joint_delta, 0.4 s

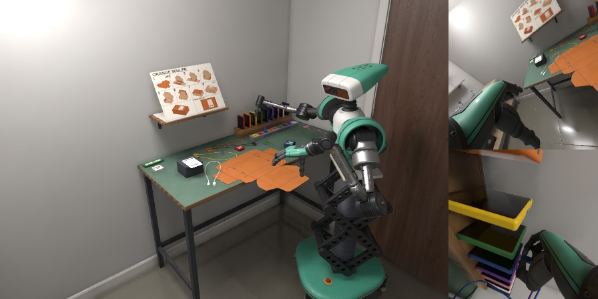R joints 49 60 -15 49 -10 -73 1, 393 -833 1019, -64 -60 -48, 69 -73 -1, 1, tips 18 36 106, 19 59 107, 6 46 62, -10 43 56, -22 42 51. L joints 6 49 46 132 86 -95 -6, 370 342 1124, 24 -13 -96, -84 46 -27, 96, tips 15 12 123, 21 -106 124, 4 -106 125, -13 -107 122, -28 -104 102. Torso joints 268. Base. Camera 552 1536 1763, 6 -91 -42, -100 -5 -4

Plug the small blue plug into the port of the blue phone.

R498500500500500500502499t501510495i501490495m500500501r500500500l500500500 L500500499500500500501500 B500500500
